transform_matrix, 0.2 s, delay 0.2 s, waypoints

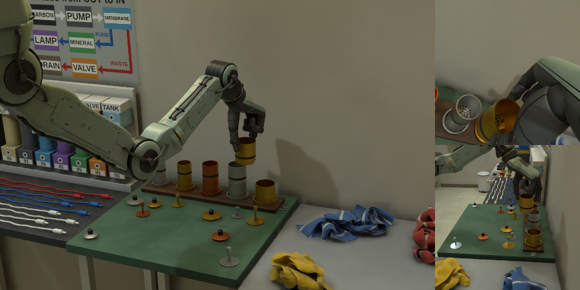R 822 2 213, -1 0 -100, 100 2 -1, 35, tips 19 20 149, 20 93 150, 8 54 76, -13 51 67. Base. Camera -595 -1107 895, 71 61 -36, 64 -77 -4
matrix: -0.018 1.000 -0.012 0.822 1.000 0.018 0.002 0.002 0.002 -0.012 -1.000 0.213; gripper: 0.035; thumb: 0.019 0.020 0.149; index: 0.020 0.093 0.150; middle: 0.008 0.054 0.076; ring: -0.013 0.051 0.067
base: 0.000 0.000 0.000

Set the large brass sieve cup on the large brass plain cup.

matrix: -0.016 1.000 -0.003 0.855 1.000 0.016 0.001 -0.021 0.001 -0.003 -1.000 0.218; gripper: 0.020; thumb: 0.020 0.033 0.146; index: 0.021 0.080 0.148
